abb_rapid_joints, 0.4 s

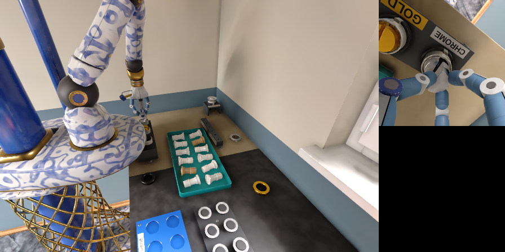R joints -17 34 54 135 -50 35 7, 194 286 905, -2 -1 -100, -23 97 0, 17, tips 0 -16 146, 14 9 146, -15 9 146. Torso joints 581. Base. Camera 330 -597 1354, 10 84 -53, 99 -13 -3
MoveAbsJ [-17.1,33.9,53.8,135.0,-49.9,35.1,6.9], vmax, fine, tool0;
g_MoveTo 17.2;
Set_thumb [0.0,-15.8,146.1];
Set_index [14.4,8.6,146.1];
Set_middle [-14.8,8.8,145.8];
Set_torso [581.1];
Set_base [0.0,0.0,0.0];

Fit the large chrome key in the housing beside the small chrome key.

MoveAbsJ [-19.3,35.0,51.3,135.1,-52.3,33.7,9.0], vmax, fine, tool0;
g_MoveTo 2.4;
Set_thumb [0.0,-3.0,140.0];
Set_index [1.4,-1.4,138.1];
Set_middle [-1.8,-1.2,137.8];
Set_base [0.0,-0.1,0.0];
